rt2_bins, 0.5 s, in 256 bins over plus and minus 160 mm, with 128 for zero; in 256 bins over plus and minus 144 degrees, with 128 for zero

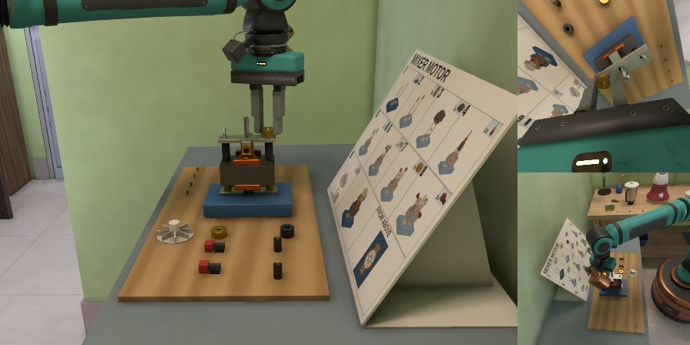R 751 308 155, -1 0 -100, -90 45 1, 23. Camera 691 -532 379, 5 94 -34, 100 -6 -3

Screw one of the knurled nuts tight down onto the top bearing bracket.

0 128 129 128 128 128 75 255
